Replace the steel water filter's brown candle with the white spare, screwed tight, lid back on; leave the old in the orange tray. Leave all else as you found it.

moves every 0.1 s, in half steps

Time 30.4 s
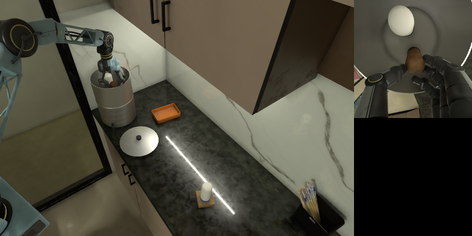C546 R413711518502600500594498535036t500473676i530531679m500533679r470509673e371593421

R511498497499408504500t500529488r500501501
R510498499499408504500
R510498501500408503500
R508498503499408501500
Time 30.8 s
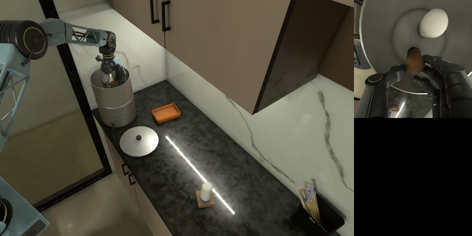C546 R415711519501600501549499587036t500473676i530531679m500533679r470510674e380592419

R507498504497408500500
R504498504497408500500
R503498506499408501500
R501498507497408500500
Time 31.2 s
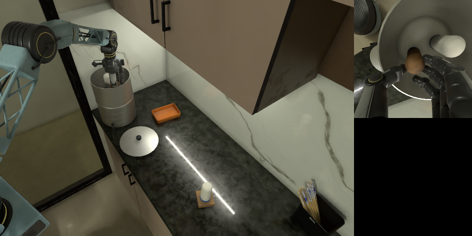C546 R416711521500600501482499598036t500473676i530531679m500533679r470510674e388594418

R499498507497408500500
R497498506497408500500
R496498504499408499500
R493498504499408499500
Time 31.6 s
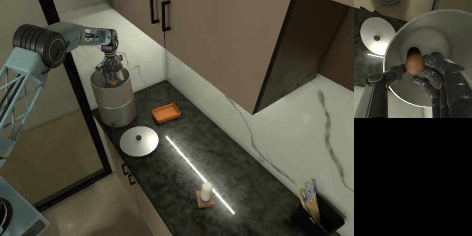C546 R416711523500600501423499564036t500473676i530531679m500533679r470510674e394597418

R492496503499408499500
R490494501499408499500
R490492499499408499500
R490492499499410499500
